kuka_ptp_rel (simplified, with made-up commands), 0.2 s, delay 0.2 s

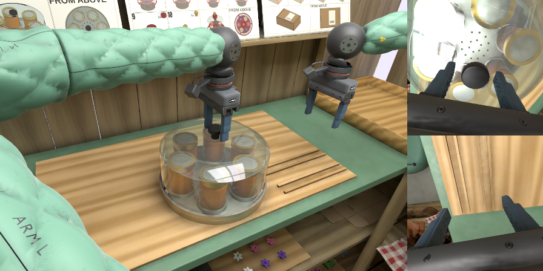R joints 145 50 -140 118 -61 72 134, 653 -291 190, -1 4 -100, 100 9 0, 83. L joints 115 31 -103 106 110 -84 167, 713 21 191, 0 -1 -100, 100 9 0, 62. Torso joints 497. Base. Camera 191 332 559, 74 -39 -54, -45 -89 3

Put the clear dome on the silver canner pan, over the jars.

L: PTP_REL {A1 0.78, A2 0.38, A3 0.85, A4 -0.03, A5 0.90, A6 -1.17, A7 -0.13}
